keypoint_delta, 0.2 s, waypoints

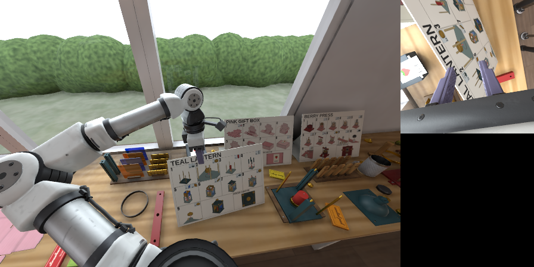R 2 374 332, 15 98 -8, 0 -8 -100, 40. Base. Head -7 39. Camera 675, 0 63 78, 100 0 0

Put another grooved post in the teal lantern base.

R447500512485500504508500507 B500500500 E499500
